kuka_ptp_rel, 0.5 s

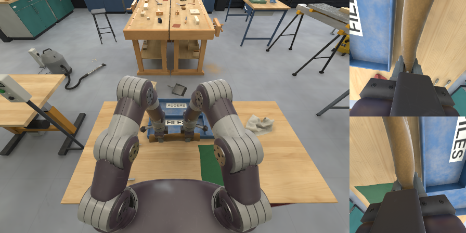R joints -16 43 19 98 0 19 -74, 436 -79 915, 0 0 -100, 100 2 0, 28. L joints -16 52 1 110 1 17 -74, 430 84 916, 0 0 -100, -100 -1 0, 23. Torso joints 800. Base. Head 0 52. Camera 19 1 1669, 61 0 -79, 0 -100 0

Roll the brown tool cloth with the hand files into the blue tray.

R: GRIP(18.2)
L: GRIP(13.6)
SET_base({forward 18.6, left -7.6, turn_left 0.07})
